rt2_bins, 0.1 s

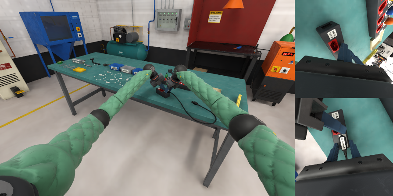R 1018 226 57, 21 37 -90, 88 -48 0, 34. L 1044 267 55, 31 -51 -80, 42 -69 60, 0. Camera 142 37 573, 77 32 -55, 38 -92 0

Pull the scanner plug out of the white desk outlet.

0 129 128 128 128 128 128 176 128 128 128 128 128 128 255
